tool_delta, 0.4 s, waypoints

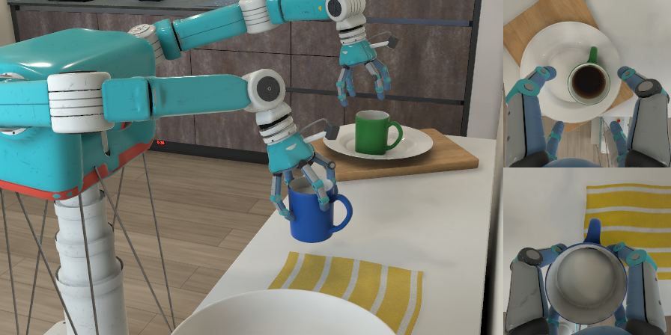R 95 465 988, 41 90 -15, -84 31 -44, 75, tips 0 -43 122, 40 0 123, 0 45 123, -47 0 123. L 262 398 1443, 25 96 -9, 39 -19 -90, 106, tips 0 60 124, 60 0 123, 0 -60 123, -60 0 123. Camera 572, -1 37 93, 100 2 0

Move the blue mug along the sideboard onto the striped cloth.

R595578509497501503485t500525494i460502483m498455482r546502483 L500500500500500500499t500500500i500500500m500500500r500500500
